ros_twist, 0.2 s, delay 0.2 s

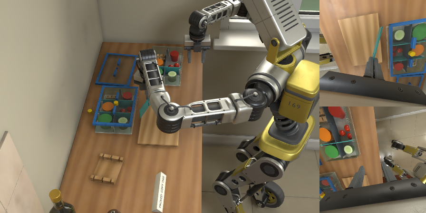R 410 -20 170, 0 -1 -100, -84 -55 1, 48. L 465 263 144, 0 0 -100, 99 14 0, 2. Base. Camera -247 1202 1305, 40 -57 -72, -83 -56 -2

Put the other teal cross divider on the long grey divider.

right_twist: {linear: {x: 0.000, y: 0.000, z: 0.000}, angular: {x: 0.00, y: 0.00, z: 0.00}}
right_gripper: {position: 0.048}
left_twist: {linear: {x: 0.005, y: -0.031, z: 0.002}, angular: {x: 0.00, y: 0.00, z: 0.00}}
left_gripper: {position: 0.000}
cmd_vel: {linear: {x: 0.000, y: 0.000}, angular: {z: 0.00}}
